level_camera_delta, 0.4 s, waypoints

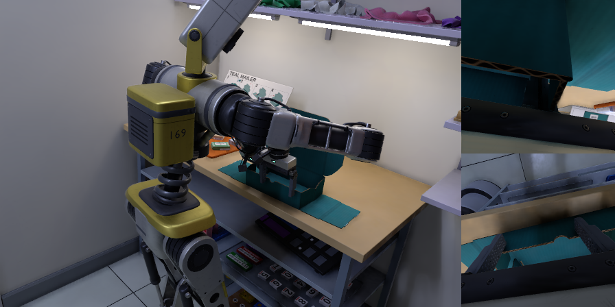R 200 595 1120, 10 99 10, -72 0 69, 110. L 173 632 1311, 42 80 43, -71 0 70, 3. Base. Camera 660, 3 40 92, 100 -8 0

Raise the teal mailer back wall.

R507500478500500500460 L500501499501500499497 B500500500
